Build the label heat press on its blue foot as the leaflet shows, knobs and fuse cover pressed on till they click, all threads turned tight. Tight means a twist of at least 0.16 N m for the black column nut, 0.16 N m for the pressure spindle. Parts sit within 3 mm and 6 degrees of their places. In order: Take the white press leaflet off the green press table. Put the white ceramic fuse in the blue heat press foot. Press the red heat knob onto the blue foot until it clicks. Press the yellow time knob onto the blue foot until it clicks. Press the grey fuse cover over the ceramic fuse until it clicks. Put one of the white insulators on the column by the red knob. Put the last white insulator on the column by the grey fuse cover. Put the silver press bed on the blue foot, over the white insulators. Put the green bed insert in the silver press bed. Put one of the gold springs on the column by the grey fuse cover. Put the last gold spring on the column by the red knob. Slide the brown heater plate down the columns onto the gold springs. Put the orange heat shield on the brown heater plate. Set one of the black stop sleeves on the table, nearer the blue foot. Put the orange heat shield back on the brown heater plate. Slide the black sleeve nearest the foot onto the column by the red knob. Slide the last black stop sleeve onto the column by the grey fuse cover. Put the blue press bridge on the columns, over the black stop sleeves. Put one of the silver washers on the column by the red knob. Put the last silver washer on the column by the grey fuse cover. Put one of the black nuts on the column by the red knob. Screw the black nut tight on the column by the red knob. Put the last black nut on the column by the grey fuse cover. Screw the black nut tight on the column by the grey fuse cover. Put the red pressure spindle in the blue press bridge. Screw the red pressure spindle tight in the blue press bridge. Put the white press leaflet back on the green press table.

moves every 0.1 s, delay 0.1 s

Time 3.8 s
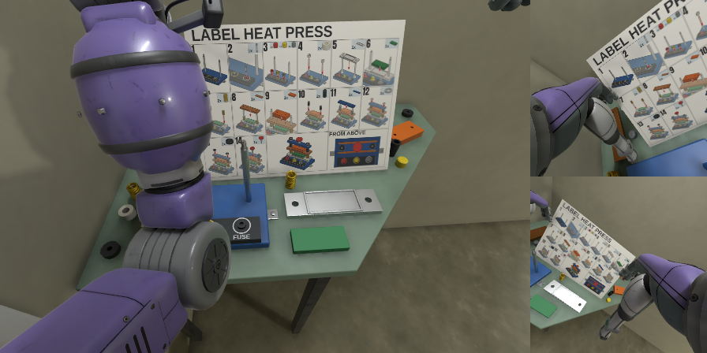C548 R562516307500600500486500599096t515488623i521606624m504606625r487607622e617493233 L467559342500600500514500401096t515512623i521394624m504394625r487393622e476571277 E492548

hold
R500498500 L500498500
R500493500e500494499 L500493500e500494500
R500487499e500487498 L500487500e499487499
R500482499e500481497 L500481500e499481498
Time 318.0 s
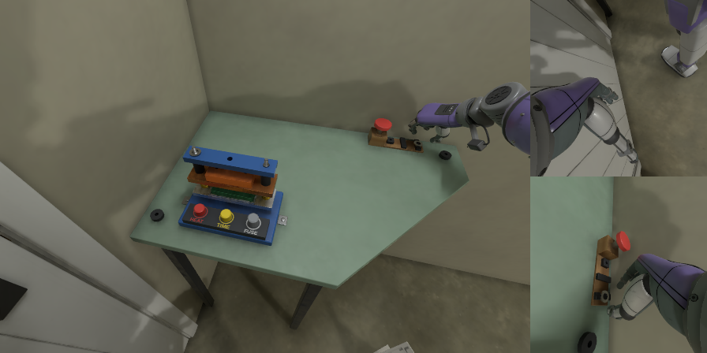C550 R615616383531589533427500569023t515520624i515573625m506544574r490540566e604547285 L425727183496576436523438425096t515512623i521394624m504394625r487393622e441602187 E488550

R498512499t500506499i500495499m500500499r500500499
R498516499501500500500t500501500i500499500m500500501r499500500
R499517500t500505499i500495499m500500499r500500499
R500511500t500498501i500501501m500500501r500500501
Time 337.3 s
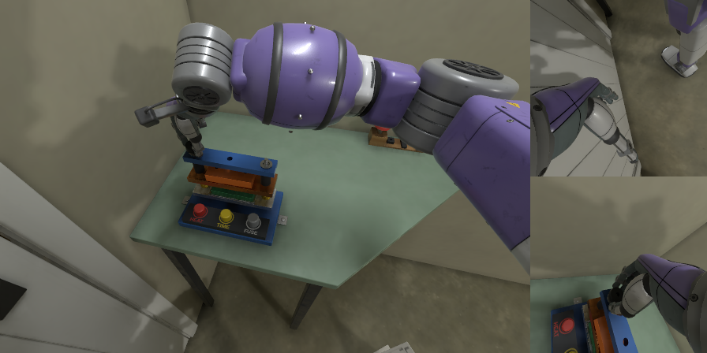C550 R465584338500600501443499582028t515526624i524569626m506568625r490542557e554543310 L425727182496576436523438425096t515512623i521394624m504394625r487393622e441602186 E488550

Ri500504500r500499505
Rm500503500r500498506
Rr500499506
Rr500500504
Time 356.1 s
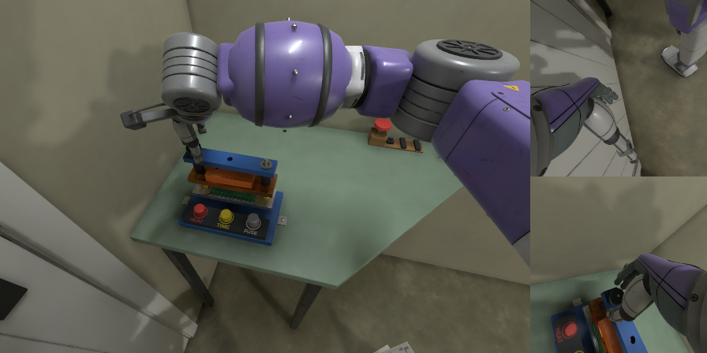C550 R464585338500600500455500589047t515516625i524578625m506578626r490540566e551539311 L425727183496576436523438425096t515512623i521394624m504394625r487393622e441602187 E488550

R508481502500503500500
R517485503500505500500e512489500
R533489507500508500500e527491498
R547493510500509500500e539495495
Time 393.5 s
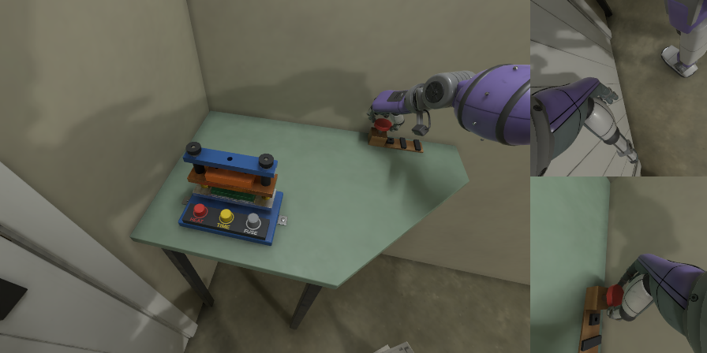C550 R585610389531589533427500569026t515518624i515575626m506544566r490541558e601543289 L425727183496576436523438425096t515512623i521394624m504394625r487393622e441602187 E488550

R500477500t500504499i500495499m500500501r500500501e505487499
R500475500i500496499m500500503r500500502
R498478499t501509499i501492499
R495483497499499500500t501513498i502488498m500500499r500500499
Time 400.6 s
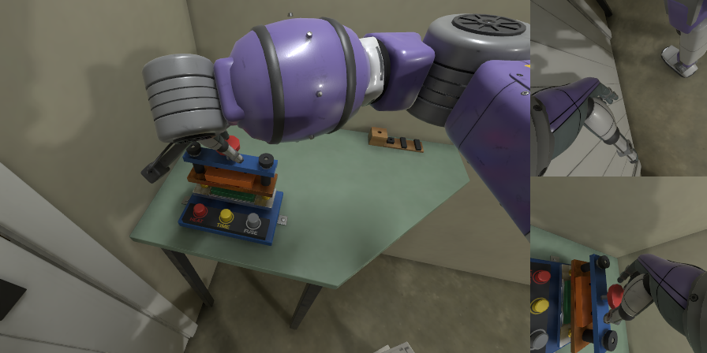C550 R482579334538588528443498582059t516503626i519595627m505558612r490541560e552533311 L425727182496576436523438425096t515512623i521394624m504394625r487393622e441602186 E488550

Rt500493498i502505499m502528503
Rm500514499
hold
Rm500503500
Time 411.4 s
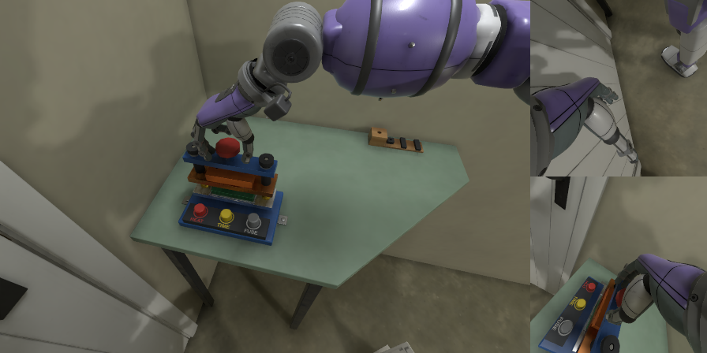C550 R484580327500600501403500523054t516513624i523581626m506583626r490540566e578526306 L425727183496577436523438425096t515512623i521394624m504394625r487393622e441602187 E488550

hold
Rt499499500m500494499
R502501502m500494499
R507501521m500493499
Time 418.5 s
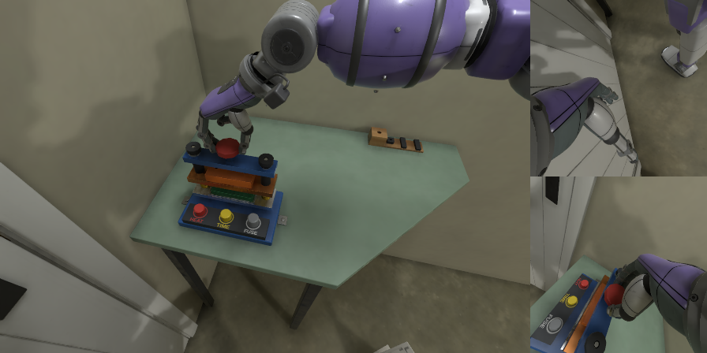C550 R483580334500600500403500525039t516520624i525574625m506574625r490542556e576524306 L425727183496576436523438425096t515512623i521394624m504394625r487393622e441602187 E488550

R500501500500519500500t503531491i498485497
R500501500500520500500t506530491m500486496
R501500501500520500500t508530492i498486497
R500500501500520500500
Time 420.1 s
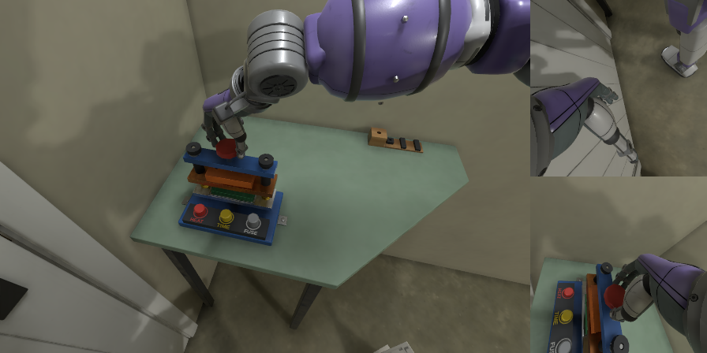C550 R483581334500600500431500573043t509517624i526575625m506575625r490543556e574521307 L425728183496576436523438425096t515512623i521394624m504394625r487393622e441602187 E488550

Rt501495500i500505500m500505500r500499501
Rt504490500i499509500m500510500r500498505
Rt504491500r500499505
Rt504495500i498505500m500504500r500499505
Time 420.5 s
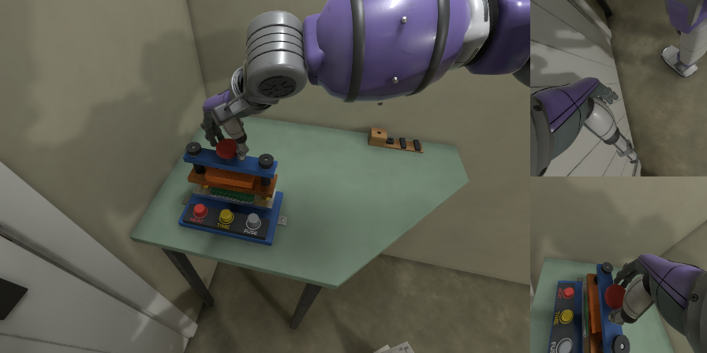C550 R482581334500600500431500573057t511511624i525582626m506583625r490542559e574521307 L425728183496576436523438425096t515512623i521394624m504394625r487393622e441602187 E488550

Rr500499505
Rr500499505
Rt501501500
hold
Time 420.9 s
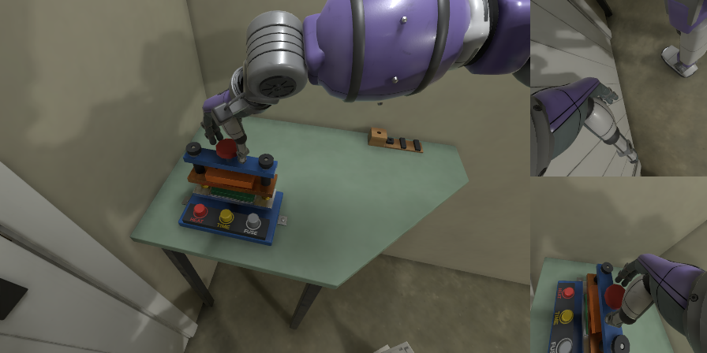C550 R482581334500600500431500573062t514508624i524585626m506585625r490540565e574521307 L425728183496576436523438425096t515512623i521394624m504394625r487393622e441602187 E488550

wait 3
R500493500
R500485500
R500478496
R501474491
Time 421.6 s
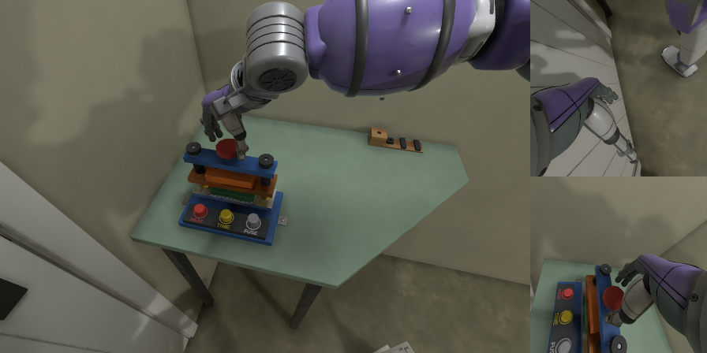C550 R482578334500600500431500573062t515508624i524585626m506585625r490541566e574519307 L425728183496576436523438425096t515512623i521394624m504394625r487393622e441602187 E488550

R501480490
R501490491
R501497495
R500499498
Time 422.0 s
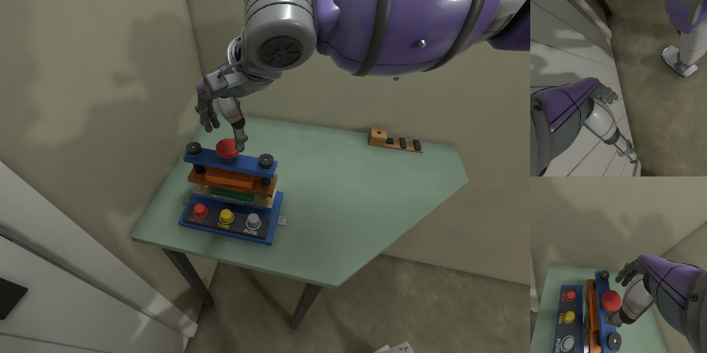C550 R483570330500600500431500573062t515508624i524585626m506585625r490541566e575515305 L425728183496576436523438425096t515512623i521394624m504394625r487393622e441602187 E488550

hold
hold
hold
B500499496
B500496487
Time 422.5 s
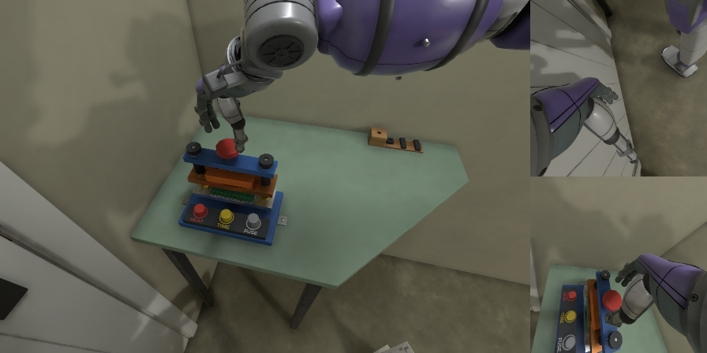C550 R483570330500600500431500573062t515508624i524585626m506585625r490541566e575515305 L425728183496576436523438425096t515512623i521394624m504394625r487393622e442602187 E488550

B500492475
B499488464
B499485454
B498482446
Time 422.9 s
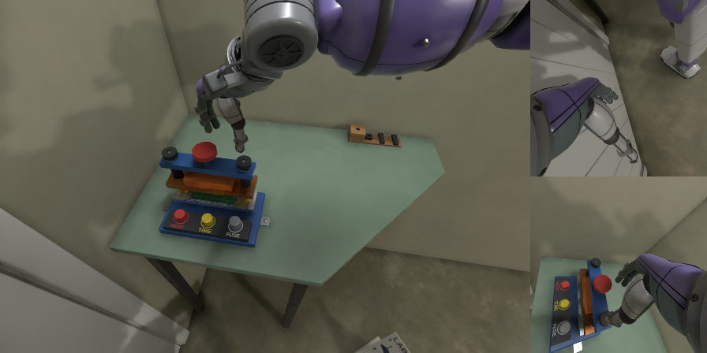C550 R483570330500600500431500573062t515508624i524585626m506585625r490541566e573515306 L425728183496576436523438425096t515512623i521394624m504394625r487393622e441602186 E488550

B498480438
B498478433
B498476426
B497475422
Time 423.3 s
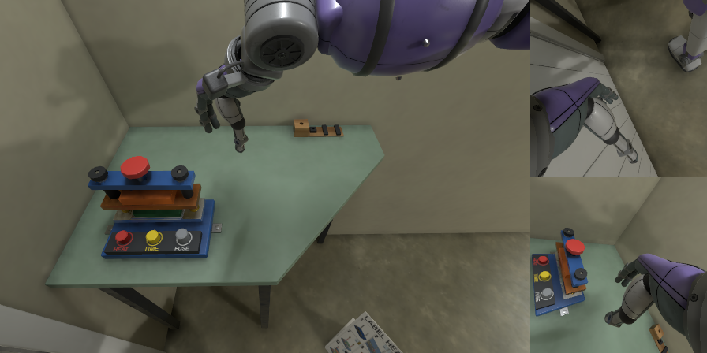C550 R483570330500600500431500573062t515508624i524585626m506585625r490541566e572515307 L425728183496576436523438425096t515512623i521394624m504394625r487393622e441602186 E488550

B497474419
B497474418
B497474419
B497475421
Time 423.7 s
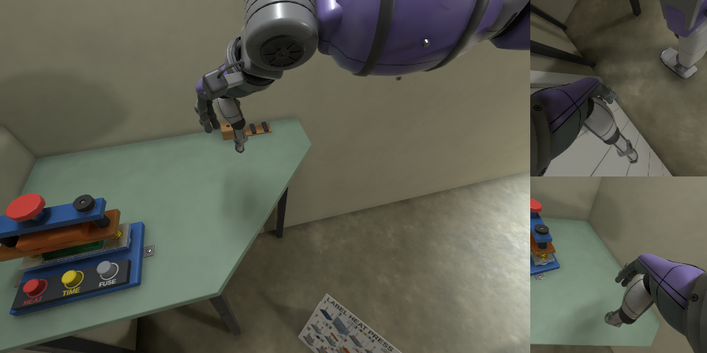C550 R483570330500600500431500573062t515508624i524585626m506585625r490541566e575515305 L425728183496576436523438425096t515512623i521394624m504394625r487393622e441602187 E488550

B497476425
B497477428
B498479436
B499481443
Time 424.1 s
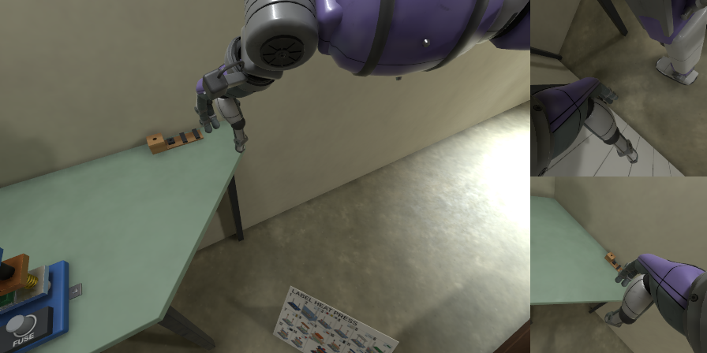C550 R483570330500600500431500573062t515508624i524585626m506585625r490541566e575515305 L425728183496576436523438425096t515512623i521394624m504394625r487393622e441602187 E488550

B499484452
B499487460
B499491470
B500494481
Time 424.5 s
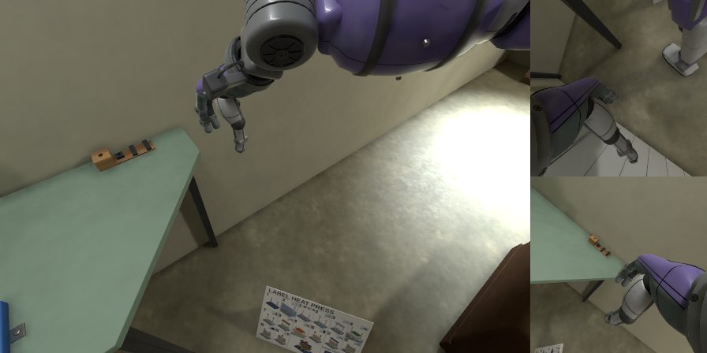C550 R483570330500600500431500573062t515508624i524585626m506585625r490541566e575515305 L425727183496576436523438425096t515512623i521394624m504394625r487393622e441602187 E488550

B500497492
hold
hold
hold
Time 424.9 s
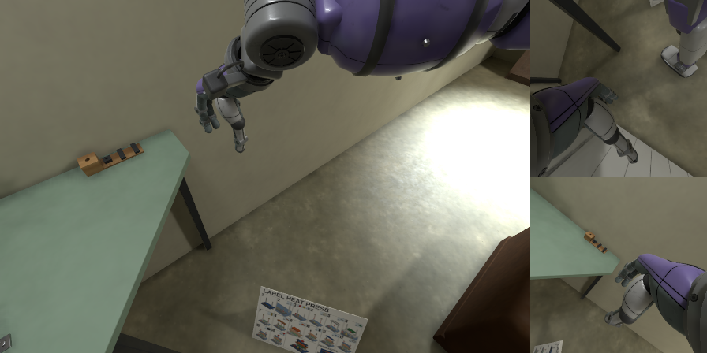C550 R483570330500600500431500573062t515508624i524585626m506585625r490541566e575515305 L425728183496576436523438425096t515512623i521394624m504394625r487393622e441602187 E488550

hold
hold
E494503
E475510
E454518
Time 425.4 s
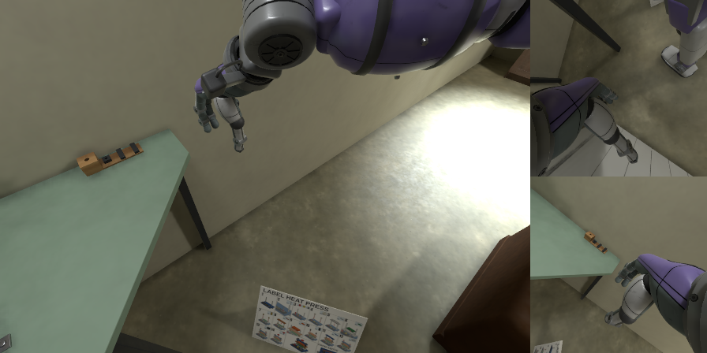C550 R482570330500600500430500572062t515508624i524585626m506585625r490541566e574515306 L426727182496576436523438425096t515512623i521394624m504394625r487393622e442602187 E487550

E445521
E457516
hold
hold
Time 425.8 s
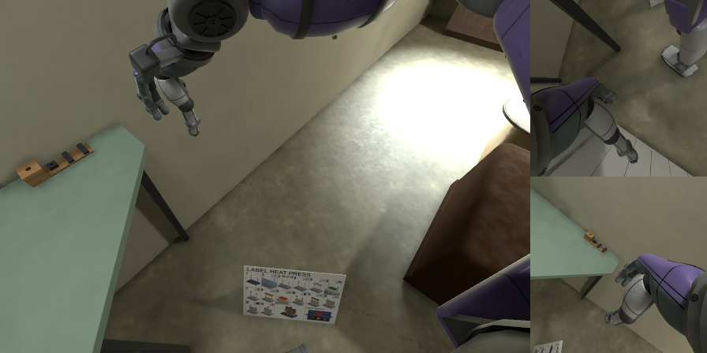C555 R461568325500600500417500556062t515508624i524585626m506585625r490541566e557514321 L437726169510576436538438432096t515512623i521394624m504394625r487393622e452601177 E476555

hold
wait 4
Rt500498500i500503500m500501500r500500501
Rt500492501i499509501m499506501r500498512
Rt500485500i498515500m499514501r499509538
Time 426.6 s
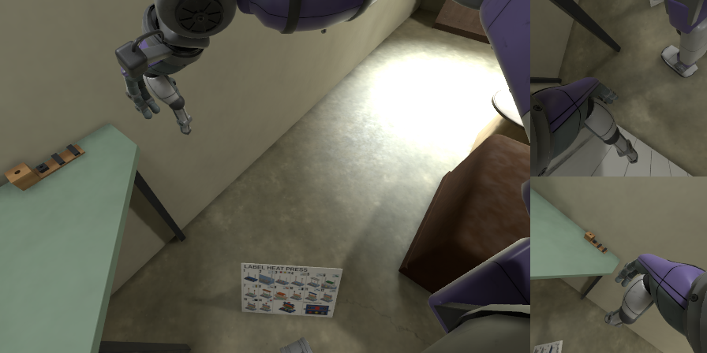C555 R460568324500600500417500555064t515508624i524587626m506585625r490540567e556514322 L438726168510576436539438432096t515512623i521394624m504394625r487393622e452601176 E475555

Rt501483499i498513499m498518500r498538552
Rt501487498i498511498m498515499r498564540
Rr499556517
Rr500526502
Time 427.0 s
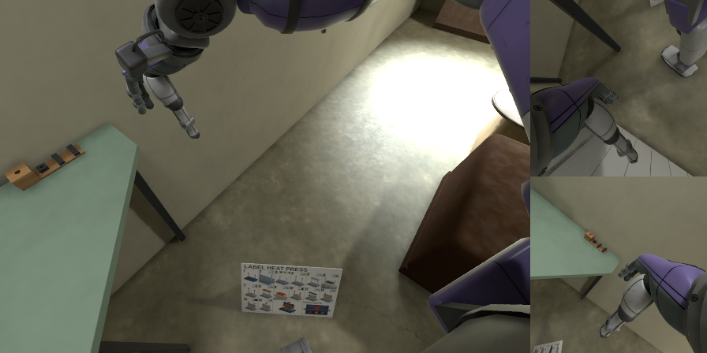C555 R460568324500600500417500555096t515489623i521604625m504605625r488587623e556514322 L438726168510576436539438432096t515512623i521394624m504394625r487393622e452601176 E475555

Rr500511498
R501501500500501500500t500507501i500498500m500497500r500501499
R509513500498506498500t500513501i500493501m500492500r500495499
R518527500496513495500t500516501i500488501m500488500r500489500
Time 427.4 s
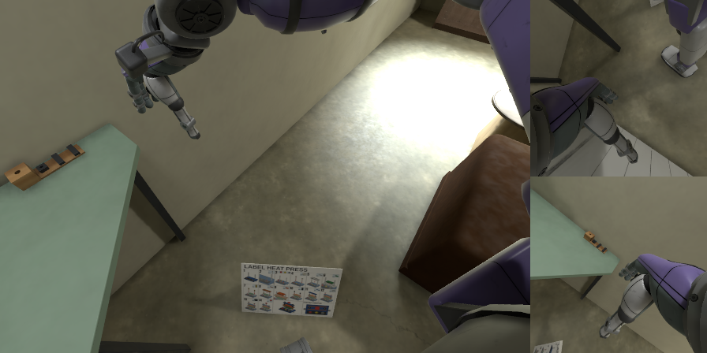C555 R462570324501600499418501558093t515495624i521602625m504603625r488602622e556514322 L438726168510576436539438432096t515512623i521394624m504394625r487393622e452601176 E475555

R525539500495516494500t500514500i500486500m500488500r500489500
R527545499496514495500t499513500i500488500m500488500r500488500e508518501
R528550499496513495500t499514500i500488500m500488500r500488500e511521501
R526549499496511496500t500507500i500487500m500488500r500488500e510523500
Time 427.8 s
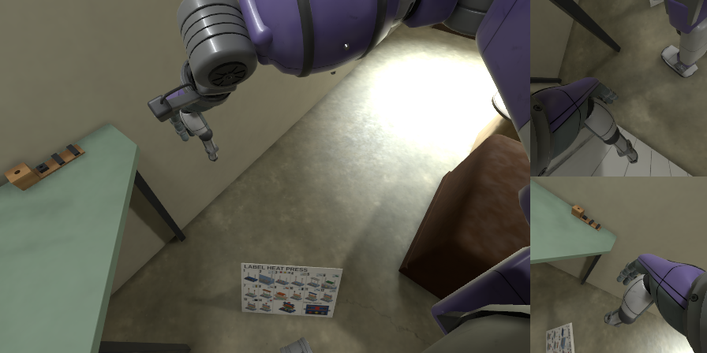C555 R473588324508599491433512574059t515512624i521586625m504587625r488587622e560522322 L438726168510576436539438432096t515512623i521394624m504394625r487393622e453600176 E475555

R526550499496510497500t500505500i500489500m500488500r500489500e511524499
R526550500497509497500t500503500i500495500m500495500r500495500e511523498
R527552499497509497500i500497500m500495500r500496500
R526551500497509498500t500498500i501500500m500500501
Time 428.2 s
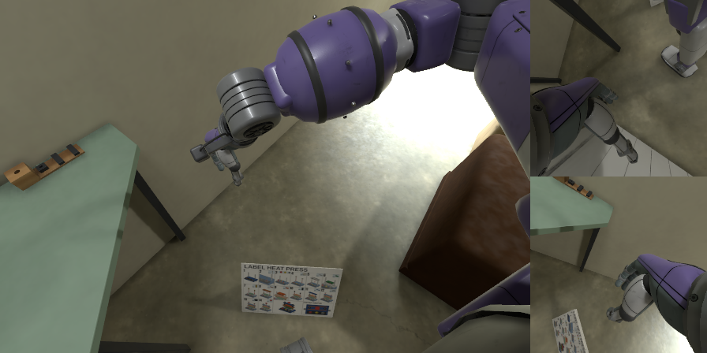C555 R483607323510598486444518581044t515517624i521576625m504577625r488577622e563529322 L438725168510576436539438432096t515512623i521394624m504394625r487393622e453600176 E475555

R525550500496509498500t501507499i500494499m500497499
R526551500496509498500t500501500i500499500m500499500e509524494
R526551499497508498500t501508499i500496500m500497499e507524493
R525549499497508498500t500498501i500502501m500500501e506523493
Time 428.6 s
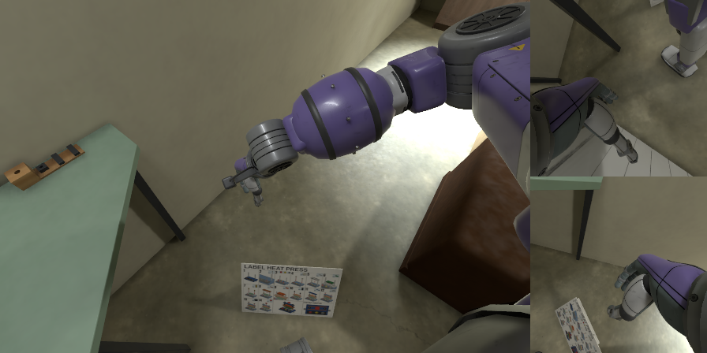C555 R494629323511597478455524586038t515520624i521573625m504575625r488575622e567541320 L437726168510576436539438432096t515512623i521394624m504394625r487393622e452601176 E475555

R526552499497509498500e505524492
R526551500497509499500m500501500e504524492
R526552500496509499500t500499500e503525491
R526552499496508499500e501525490
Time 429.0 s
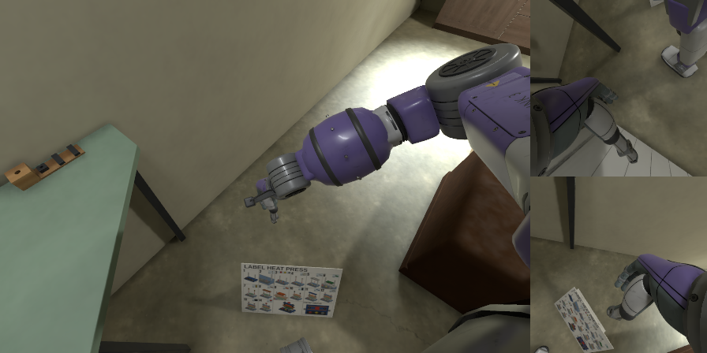C555 R506653322510595471468531590040t515519625i521574626m504575625r488575622e570554315 L438726168510576436539438432096t515512623i521394624m504394625r487393622e453601176 E475555

R525551499497509499500e498525490
R525551499497509499500
R526552500496510499500
R526550501496510499500
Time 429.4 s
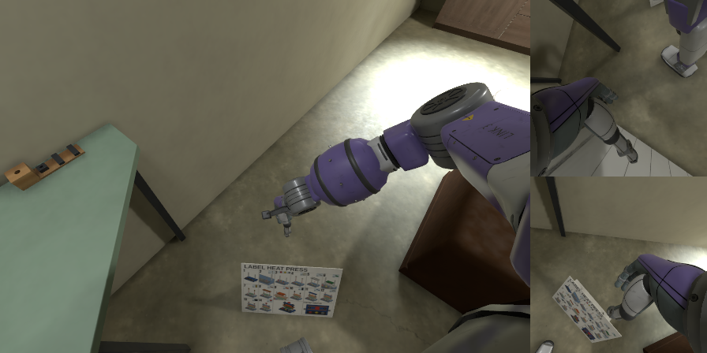C555 R516673322508593465479536591040t515519625i521574626m504575625r488575622e569562312 L438726168510576436539438432096t515512623i521394624m504394625r487393622e453601176 E475555

R525550500495511499500e487527487
R525550499494513499500e482528486
R525547500494515499500e479529483
R523542500494516500500e477528481
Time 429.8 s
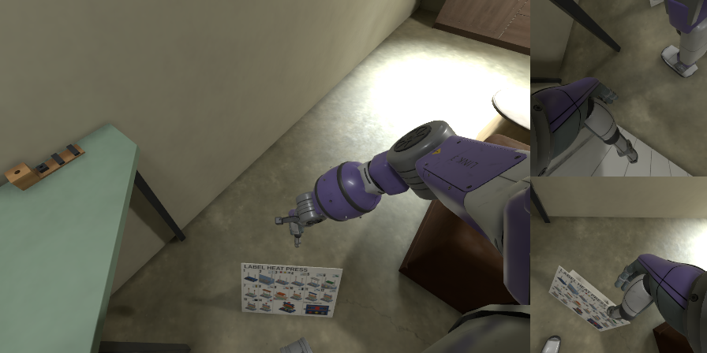C555 R526694321502590456496544590040t515519625i521574626m504575625r488575622e563574306 L438726168510576436539438432096t515512623i521394624m504394625r487393622e453601176 E475555

R514527501496511500500e483519486
hold
hold
R501500502
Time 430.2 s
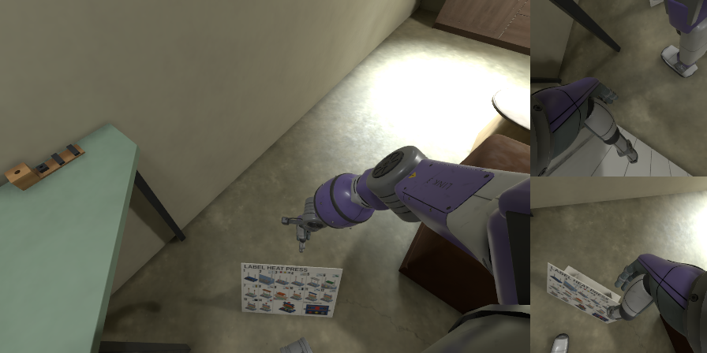C555 R531703321496587451507549587040t515519625i521574626m504575625r488575622e557582301 L438726168510576436539438432096t515512623i521394624m504394625r487393622e452601176 E475555

hold
hold
hold
R500503499e504505497 L501502499e500502500
R501509498e510513494 L501507498e501507500
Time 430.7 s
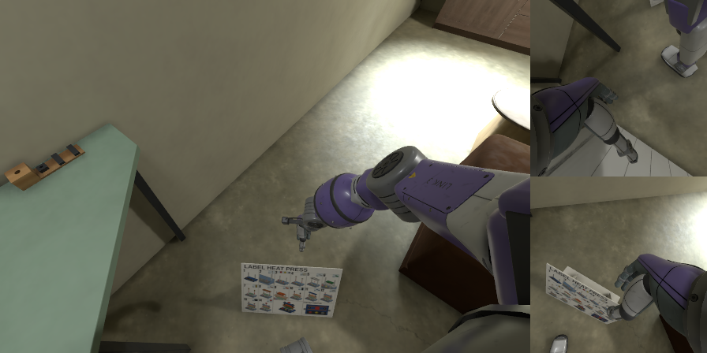C555 R531703321497588452507548587040t515519625i521574626m504575625r488575622e557583301 L438726168510576436539438432096t515512623i521394624m504394625r487393622e452601176 E475555

R502515497e513520494 L501513497499500500500e501513500
R501519498499500500500e512525494 L501518498e500518500
R500523500e509529493 L501523499e499522506
R500527500e504532490 L500527500e497526515
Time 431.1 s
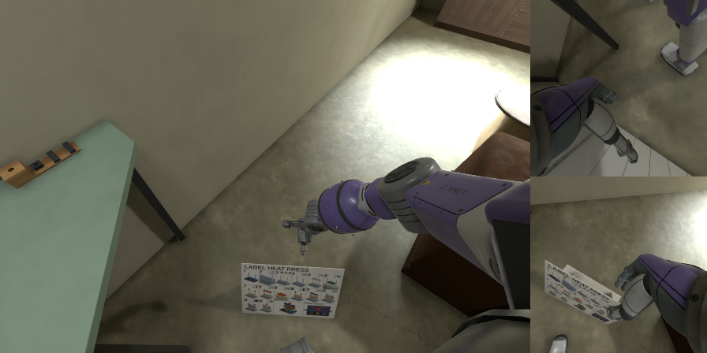C555 R532703318497587451507549587040t515519625i521574626m504575625r488575622e561585297 L439725165511576436539437433096t515512623i521394624m504394625r487393622e453600175 E475555

R500525500e504529493 L500525500e498525511
R500523501e504526495 L500523501e498523508
R500521501e504525496 L500522500e498522505
R500522500e504525496 L500521501e499521506
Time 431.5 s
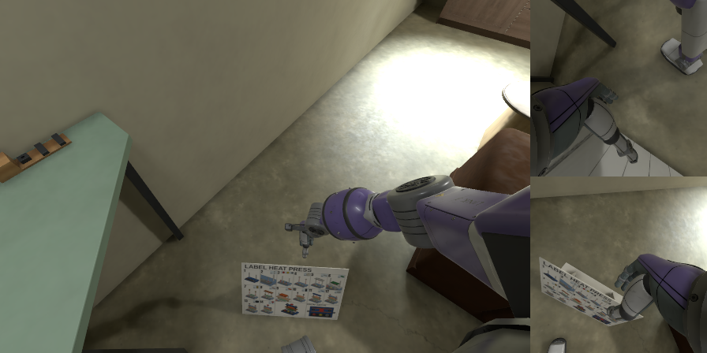C555 R533705316497587451507550587040t515519625i521574626m504575625r488575622e564589291 L440726162510576436539437433096t515512623i521394624m504394625r487393622e453602178 E475555

R500520501e504523497 L500520500e500520503
R499520501e503522497 L500520501e498520505
R500520500e504523497 L499520501e498520504
R499521500e503524496 L499521500e498521506
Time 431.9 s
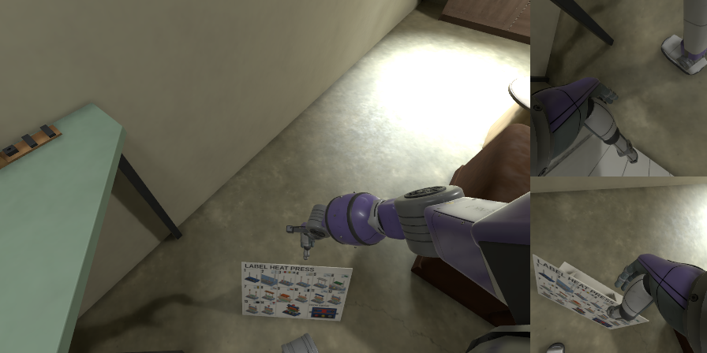C555 R534705315497587451507549587040t515519625i521574626m504575625r488575622e566589288 L441727161510576436539437432096t515512623i521394624m504394625r487393622e454601178 E475555

R500521501e503524496 L500521500e498522507
R499520501e502523496 L500521501e498521508
R499521501e501524496 L499522501e496523513
R500522500501500500500e501524495 L499522501e495523514
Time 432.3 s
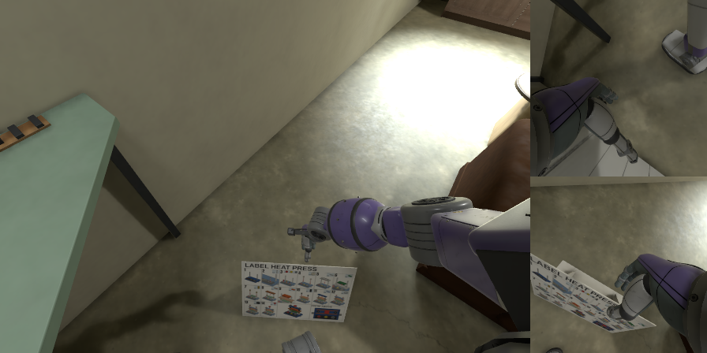C555 R535705313497587451507549587040t515519625i521574626m504575625r488575622e568590285 L442727159510576436539437433096t515512623i521394624m504394625r487393622e453601179 E475555

R500522500e502525495 L500521501e497522510
R499520501e502524495 L500521501e497522510
R500520501e503524495 L500521501e496522511
R500519501e505525494 L500519501e503518492
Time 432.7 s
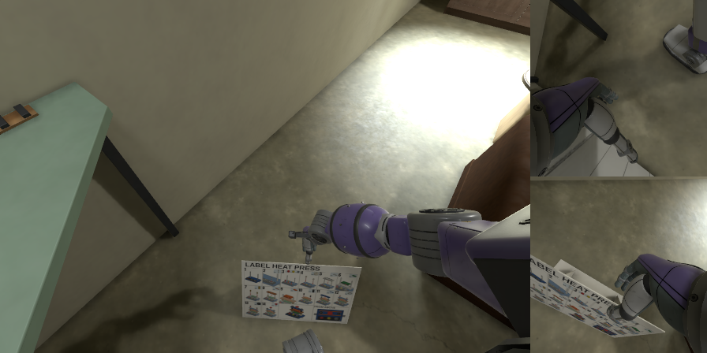C555 R536705311497587451507549587040t515519625i521574626m504575625r488575622e569593280 L442727158510576436539437433096t515512623i521394624m504394625r487393622e452604183 E475555

R499513501e509522494 L500514501501500500500e509511474
R500508501e506516493 L500509501e506507481
Re502507494 Le501503496
hold
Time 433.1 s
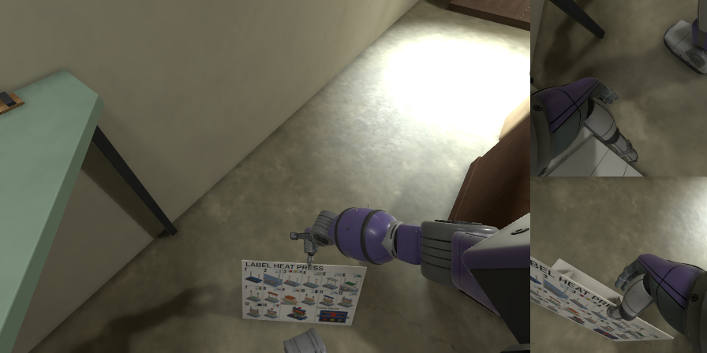C555 R536702310497587451507549587040t515519625i521574626m504575625r488575622e573593276 L443725157510577436539438432096t515512623i521394624m504394625r487393622e455600175 E475555

hold
L500500500
R499500500
R497503498t500503500i500497500m500497500r500497500
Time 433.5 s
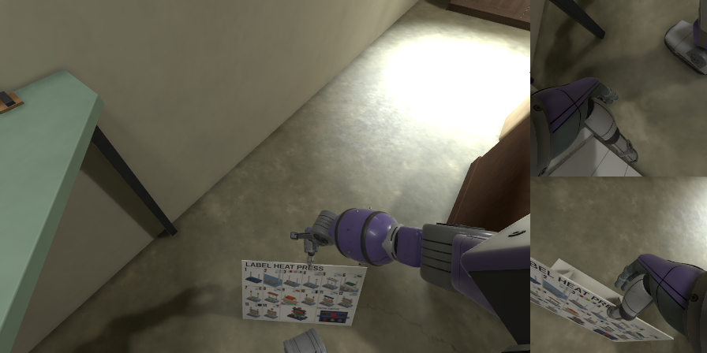C555 R536702310497587451507549587040t515519625i521574626m504575625r488575622e572593276 L443725157510577437539438432096t515512623i521394624m504394625r487393622e455600175 E475555

R491510493501499501500t500508499i500495499m500498500
R487516489501498501500t500501500i500498500m500499500r500499500
R492518489t499500500m500499500r500499500
R497517491t500498500i500501500
